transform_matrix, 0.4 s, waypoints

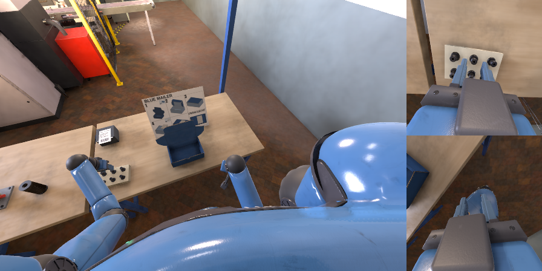R 306 -231 157, 21 -14 -97, -56 -83 0, 34. L 543 429 95, 25 -1 -97, -6 -100 0, 34. Base. Head -17 56. Camera 98 -21 880, 53 -16 -83, -29 -96 0
right matrix: 0.801 -0.562 0.206 0.306 -0.545 -0.827 -0.137 -0.231 0.247 -0.002 -0.969 0.157; gripper: 0.034
left matrix: 0.968 -0.059 0.246 0.543 -0.058 -0.998 -0.012 0.429 0.246 -0.003 -0.969 0.095; gripper: 0.034
base: 0.000 0.000 0.000
head: -0.299 0.978

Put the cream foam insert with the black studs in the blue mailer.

right matrix: 0.802 -0.562 0.205 0.306 -0.545 -0.827 -0.135 -0.231 0.246 -0.004 -0.969 0.157
left matrix: 0.895 0.410 0.178 0.537 0.410 -0.911 0.035 0.430 0.176 0.042 -0.983 0.097
head: -0.296 0.978
